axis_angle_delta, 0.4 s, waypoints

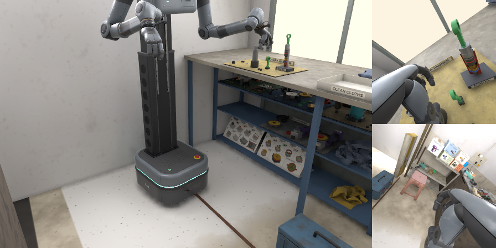R 378 -327 1017, -1 0 -100, 93 -37 -1, 22, tips 17 19 107, 26 73 109, 6 44 75, -13 40 66. L 374 464 973, -1 1 -100, 10 -99 -1, 25, tips 17 -18 107, 26 -74 109, 6 -44 73, -13 -40 65. Base. Camera 1403 -1011 1242, -71 58 -40, 64 77 -2

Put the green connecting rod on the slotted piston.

right position: 0.0 0.0 0.0; gripper: 2.3; thumb: 0.0 -0.1 0.0; index: 0.0 0.0 0.0; middle: 0.0 0.0 0.0; ring: 0.0 0.0 0.0
left position: 2.7 0.5 -3.4; rotation: -0.36 -0.88 -0.32 0.2; gripper: 2.5; thumb: 0.0 0.0 0.0; index: 0.0 0.0 0.0; middle: 0.0 0.0 0.2; ring: 0.0 0.0 0.0
base: 0.0 0.0 0.1
